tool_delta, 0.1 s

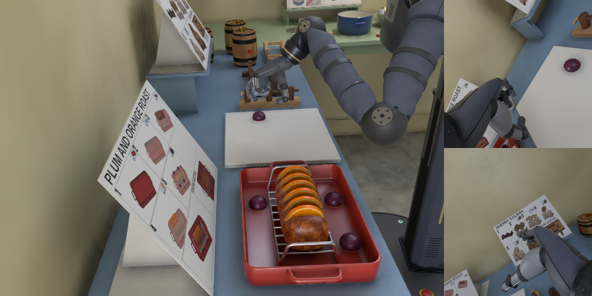R 134 161 1424, -54 35 -77, -83 -5 55, 96, tips 15 -12 123, 21 106 124, 4 106 125, -13 107 122, -28 104 102. L 93 456 1030, -10 96 -26, 96 2 -29, 31, tips 16 -15 108, 16 -79 108, 6 -44 74, -9 -40 65, -22 -39 59. Base. Camera 591, -3 50 87, 100 6 0

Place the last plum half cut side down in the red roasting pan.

R500500500500500500500 L526491502495500483501t499500500i500500500m500500500r500500500l500500500 B500500500
